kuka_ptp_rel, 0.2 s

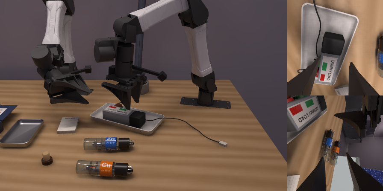R joints 13 -10 151 -22 46 64, 334 -86 916, 46 82 -35, 9 35 93, 44. L joints 49 15 94 66 87 -53, 299 62 889, 1 -10 -99, 98 -21 4, 60. Camera 1096 294 1299, -88 -22 -42, -23 97 -1

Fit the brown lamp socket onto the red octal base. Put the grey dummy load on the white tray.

L: PTP_REL {A1 0.00, A2 -0.39, A3 -4.39, A4 5.47, A5 0.00, A6 0.00}
L: GRIP(59.6)
